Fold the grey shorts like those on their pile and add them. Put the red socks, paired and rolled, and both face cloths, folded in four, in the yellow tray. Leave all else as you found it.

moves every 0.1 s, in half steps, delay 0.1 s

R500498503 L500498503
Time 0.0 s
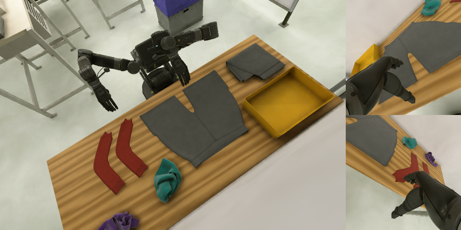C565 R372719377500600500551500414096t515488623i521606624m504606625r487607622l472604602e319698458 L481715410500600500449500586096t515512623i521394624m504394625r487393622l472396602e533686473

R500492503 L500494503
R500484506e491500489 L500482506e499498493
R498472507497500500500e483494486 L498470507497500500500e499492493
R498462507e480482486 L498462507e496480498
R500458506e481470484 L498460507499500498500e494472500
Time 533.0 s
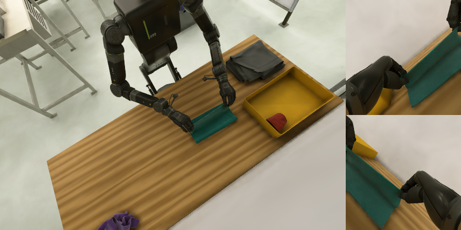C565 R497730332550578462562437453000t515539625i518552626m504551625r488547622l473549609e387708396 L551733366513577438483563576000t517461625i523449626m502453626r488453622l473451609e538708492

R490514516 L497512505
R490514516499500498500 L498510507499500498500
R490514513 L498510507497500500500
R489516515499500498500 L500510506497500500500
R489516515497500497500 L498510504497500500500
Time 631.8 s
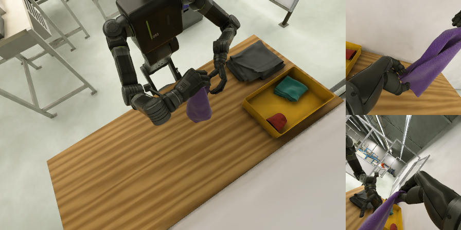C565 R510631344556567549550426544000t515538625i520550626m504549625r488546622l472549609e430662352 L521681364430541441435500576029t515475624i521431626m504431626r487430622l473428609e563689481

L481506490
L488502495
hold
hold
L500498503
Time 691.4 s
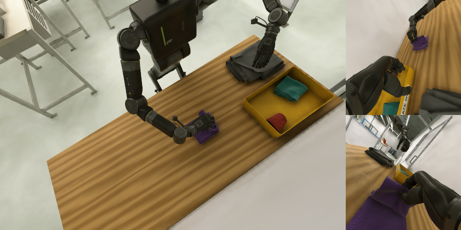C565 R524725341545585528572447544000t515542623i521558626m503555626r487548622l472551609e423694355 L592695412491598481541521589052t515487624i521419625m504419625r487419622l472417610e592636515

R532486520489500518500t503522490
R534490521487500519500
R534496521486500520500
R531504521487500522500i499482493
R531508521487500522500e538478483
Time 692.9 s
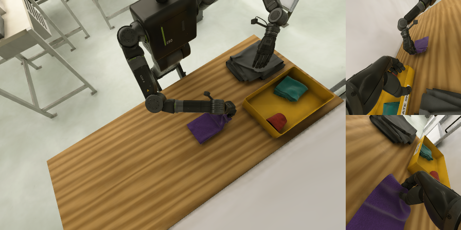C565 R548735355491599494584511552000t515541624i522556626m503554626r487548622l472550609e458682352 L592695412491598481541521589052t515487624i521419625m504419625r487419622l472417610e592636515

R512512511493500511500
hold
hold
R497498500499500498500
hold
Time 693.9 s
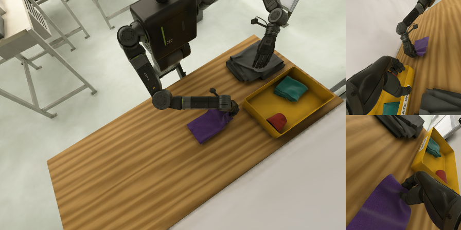C565 R550737357485598490583518552000t515541624i522556626m503554626r487548622l472550609e461681353 L592695412491598481541521589052t515487624i521419625m504419625r487419622l472417610e592636515

R484472490510500487500
R482472491510500487500
R484474490510500484500
R484474490511500482500
R481476490513500481500
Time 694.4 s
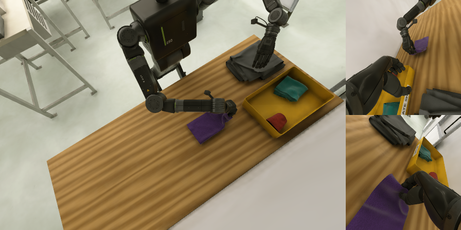C565 R546730354500600500585500553000t515541624i522557626m503554626r487548622l472550609e451683350 L592695412491598481541521589052t515487624i521419625m504419625r487419622l472417610e592636515

R478476490513500478500
R478478487515500477500
R480482488513500478500
R486488493508500488500
hold
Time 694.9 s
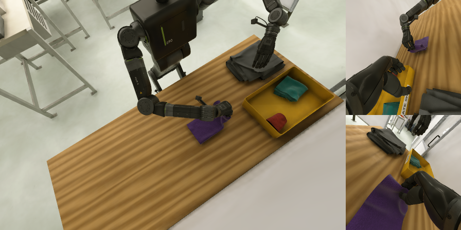C565 R543725352517598510583480552000t515541623i522557626m503554626r487548622l472550609e441687350 L592695412491598481541521589052t515487624i521419625m504419625r487419622l472417610e592636515

hold
R498500501500500500500
hold
hold
R496496498
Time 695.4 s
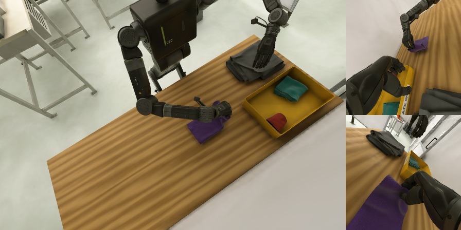C565 R542725352518598511583479552000t515541623i522557626m503554626r487548622l472550609e441687350 L592695412491598481541521589052t515487624i521419625m504419625r487419622l472417610e592636515

R490490495503500495500
R484482490505500490500
R480478488507500489500
R478476487507500489500
R480480488507500489500
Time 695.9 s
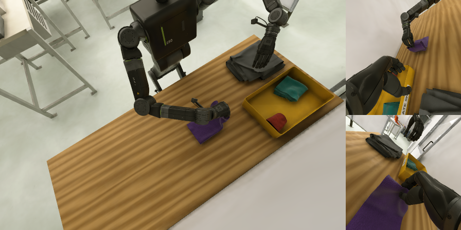C565 R540721350524596514582472551000t515541623i522557626m503555626r487548622l472550609e436688350 L592695412491598481541521589052t515487624i521419625m504419625r487419622l472417610e592636515

R481480490507500489500
hold
R494496500
R497498500
hold
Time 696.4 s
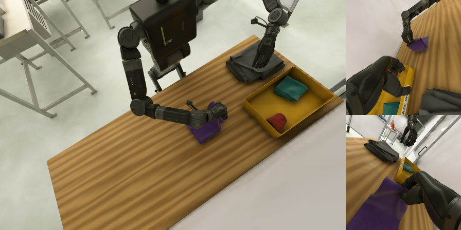C565 R537718349529594518580466550000t515542623i522557626m503555626r487548622l472550609e433688350 L592695412491598481541521589052t515487624i521419625m504419625r487419622l472417610e592636515

hold
hold
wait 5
R498500501
R503508503
R505518506500500503500
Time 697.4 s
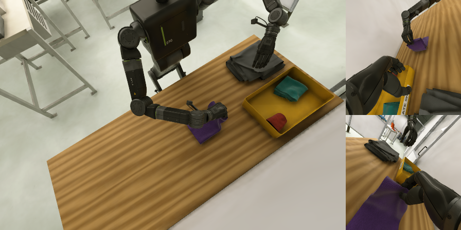C565 R537719349529594518580466550000t515542623i522557626m503555626r487548622l472550609e433689350 L592695412491598481541521589052t515487624i521419625m504419625r487419622l472417610e592636515

R509524508498500504500
R509524508
R509522508497500503500e511500501
R509522508495500504500
R511520507495500507500
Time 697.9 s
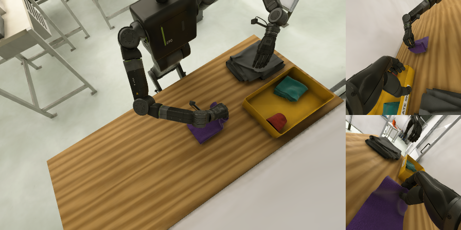C565 R540726351526595516581470550000t515542623i522557626m503555626r487548622l472550609e436689351 L592695412491598481541521589052t515487624i521419625m504419625r487419622l472417610e592636515

R512520508495500510500
R512518508493500511500
R513518510492500509500
R513520510492500512500
R515518511490500516500
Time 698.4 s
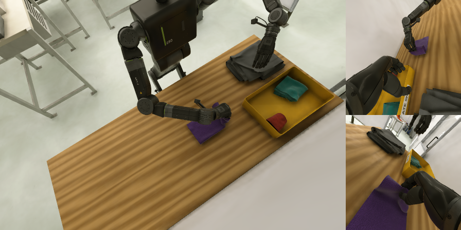C565 R544733353514599509584483552000t515541623i522557626m503554626r487548622l472550609e443688352 L592695412491598481541521589052t515487624i521419625m504419625r487419622l472417610e592636515

R516516513489500518500
R516514513489500515500
R510508505492500509500
R501500502
hold
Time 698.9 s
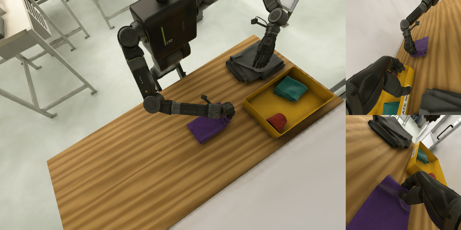C565 R547735355504600502585495553000t515541624i522557626m503554626r487548622l472550609e450686352 L592695412491598481541521589052t515487624i521419625m504419625r487419622l472417610e592636515

hold
R497498500500500500500
R497500500498500504500t502517493i499488495m501496497r500504500l499504501
R498500501497500505500t501500498i499501498m501506499r500510500l498512501
R498500501495500507500t500485501i499512499m501514500r499519500l499520501
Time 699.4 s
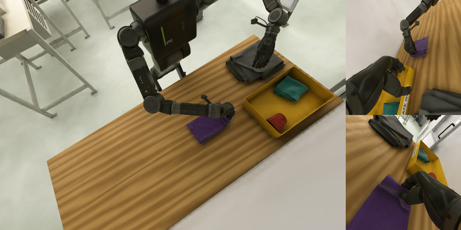C565 R547736355502600501585498553003t515540623i521558625m504558625r487554622l471557610e451686352 L592695412491598481541521589052t515487624i521419625m504419625r487419622l472417610e592636515

R500502503495500510500t500482501i499513499m501515500r500521501l500515500
R504502505493500511500t500482501i500513500m500511500r501513500l501508499
R505504506492500512500t500492500i500505500m500504500l502506499
R507502505492500512500t500498500l501504499
R507502505493500511500i500499500
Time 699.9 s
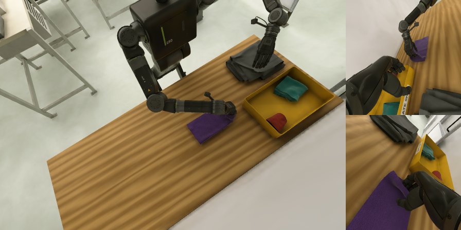C565 R548737355491599494584511553034t515522624i521571625m504571625r488570622l472572609e456683352 L592695412491598481541521589052t515487624i521419625m504419625r487419622l472417610e592636515

R505504506493500511500
R507504505492500509500
R507504505494500508500
R506504508495500507500
R507504505495500507500
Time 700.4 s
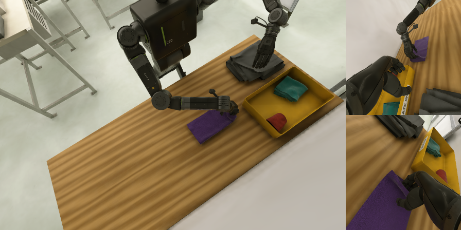C565 R550739357482598489583521552033t515523624i521571625m504571625r488570622l472573609e463681354 L592695412491598481541521589052t515487624i521419625m504419625r487419622l472417610e592636515

R504502505
R500500503498500501500
R497498500
hold
R498498501t500497500i500503500m500503500r500504500l500504500
R504500505502500499500t500494500i500506500m500506500r500506500l500506500
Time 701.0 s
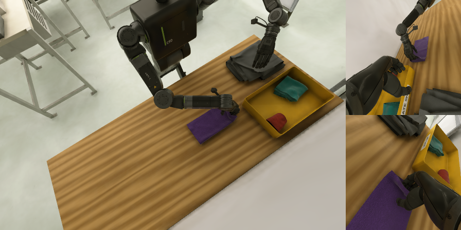C565 R550739357481597488583522551034t515522624i521571625m504571625r488571622l472573609e464680354 L592695412491598481541521589052t515487624i521419625m504419625r487419622l472417610e592636515

R511502507502500496500t500495500
R512504508503500495500
R512504508503500495500
R512504508503500495500
R513502510503500495500
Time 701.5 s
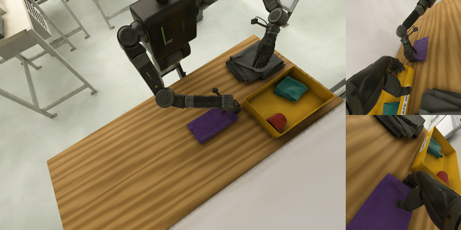C565 R554740359485598491584518552044t515518624i521577625m504577625r488576622l472578609e466681356 L592695412491598481541521589052t515487624i521419625m504419625r487419622l472417610e592636515

R511502509503500495500
R511502509503500495500
R511504509503500495500
R511504509502500496500
R505506506502500496500
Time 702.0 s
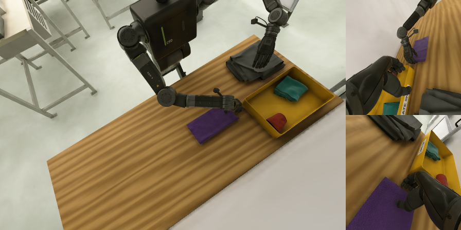C565 R558742362489599493584513552044t515518624i521577625m504577625r488576622l472578609e468682359 L592695412491598481541521589052t515487624i521419625m504419625r487419622l472417610e592636515

R501508502502500496500
R497508500
R497506500
R497506500
R498504501
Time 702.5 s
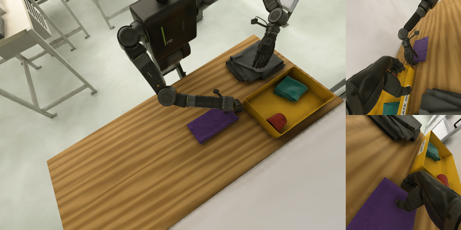C565 R559744362491599494584511553044t515518624i521576625m504576625r488576622l472578609e468683360 L592695412491598481541521589052t515487624i521419625m504419625r487419622l472417610e592636515

hold
hold
R494502500t500503500i500498500m500498500r500497500l500496500
R493502498498500501500t500506500i500496500m500495500r500494500l500494500
R492502497498500504500l500494500
R490502495497500505500t500505500m500495500r500494500l500494500
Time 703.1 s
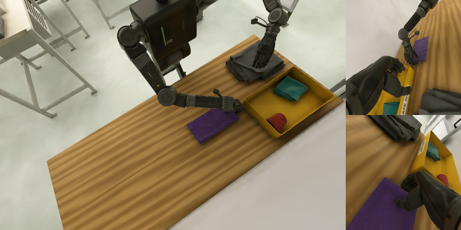C565 R558744362490599494584512552037t515521624i521573625m504572625r488571622l472573609e468683359 L592695412491598481541521589052t515487624i521419625m504419625r487419622l472417610e592636515

R489502496497500505500t500504500i500496500m500495500r500494500l500495500
R489504496497500505500t500504500m500495500r500494500l500495500
R490504495497500505500t500504500m500495500r500494500l500495500
R490504495497500505500t500504500i500497501m500495500r500494500l500495500
R489504493495500507500t500505500m500495500r500494500l500495500
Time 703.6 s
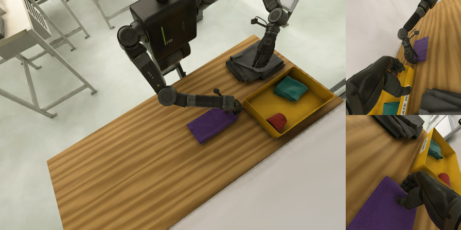C565 R557744361486599491584517552025t515527624i521570625m504564625r488561622l472564609e469682359 L592695412491598481541521589052t515487624i521419625m504419625r487419622l472417610e592636515

R489504493495500507500t500505500i500496500m500495500r500494499l500495500
R489506493495500507500t500505500i500494500m500495500r500494499l501495500
R489506493495500507500t500505500i500494500m500495500r500494500l501495500
R490504495494500508500t500505500i500495500m500495500l500495500
R490504495495500510500t500505500i500495500m500494500r500495500l500495500
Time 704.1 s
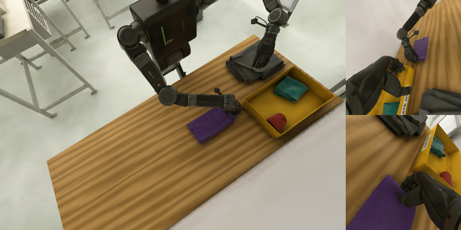C565 R556744360481597488583523551013t515533625i521563625m504558626r488554622l473557609e470681359 L592695412491598481541521589052t515487624i521419625m504419625r487419622l472417610e592636515

Rt500506500i500495500m500494500r500494500l500495500
Rt500506499i500495500m500494499r500494500l500495500
Rt500508499i500494500m500493499l500495500
Rt500503499i500493500m500492499
Ri500493500m500494499
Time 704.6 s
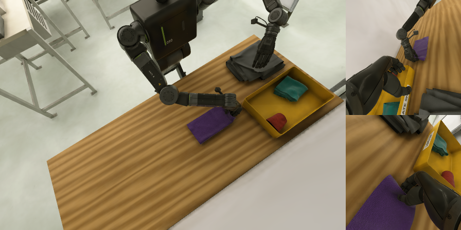C565 R555744360479597487582525551007t515533626i521558627m504553627r488547622l472550609e471681359 L592695412491598481541521589052t515487624i521419625m504419625r487419622l472417610e592636515

Ri500491499m500498498
Ri500491498
Rt501517495i499492497m501493497
Rt502527491i499489495m501490496
Rt503534487i498485493m501489495
